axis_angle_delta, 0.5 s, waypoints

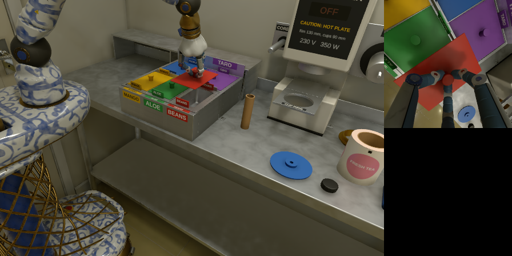R 404 -408 1062, 31 3 -95, 47 -87 12, 14, tips 0 -16 146, 13 8 146, -12 6 146. Base. Camera -358 -887 1425, 70 44 -56, 56 -83 5

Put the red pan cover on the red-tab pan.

position: -1.2 -1.2 -1.6; rotation: -0.90 0.43 0.12 1.7; gripper: 1.5; thumb: 0.0 2.4 -1.4; index: -3.0 -1.8 -2.3; middle: 2.8 -1.7 -2.3
base: 0.0 0.0 0.0
